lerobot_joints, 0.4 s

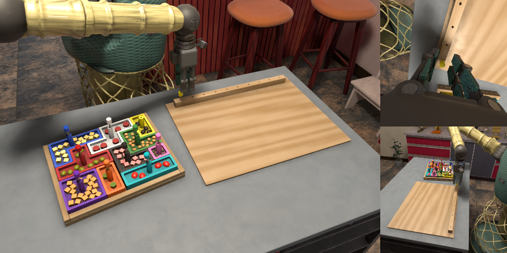R joints 124 47 64 135 -74 -74 16, 503 -128 100, 0 0 -100, 91 -42 0, 32. Torso joints 559. Base. Camera 1127 -778 748, -49 53 -69, 73 69 2
{"j1.pos": 123.7, "j2.pos": 47.1, "j3.pos": 63.7, "j4.pos": 135.4, "j5.pos": -74.4, "j6.pos": -74.3, "j7.pos": 15.7, "grip.pos": 29, "t1.pos": 558.5, "forward.pos": 0.0, "left.pos": 0.0, "turn_left.pos": 0.0}

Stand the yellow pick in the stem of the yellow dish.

{"j1.pos": 122.7, "j2.pos": 46.9, "j3.pos": 62.3, "j4.pos": 135.7, "j5.pos": -76.3, "j6.pos": -73.0, "j7.pos": 16.3, "grip.pos": 29, "t1.pos": 558.5, "forward.pos": 0.1, "left.pos": 0.0, "turn_left.pos": 0.0}
